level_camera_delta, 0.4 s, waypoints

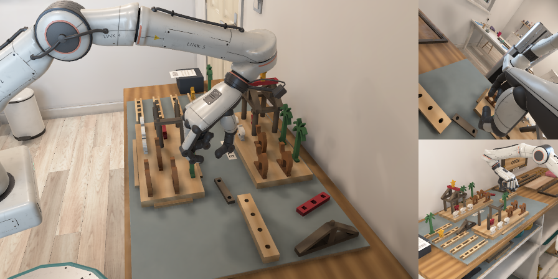R -6 494 666, -3 100 -1, -89 -4 -46, 16, tips 24 40 154, 24 93 156, 9 62 105, -14 57 94, -30 55 84. Base. Camera 630, -1 54 84, 100 1 0

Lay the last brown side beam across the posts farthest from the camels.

R544576503501513498499t500500500i500500500m500500500r500500500l500500500
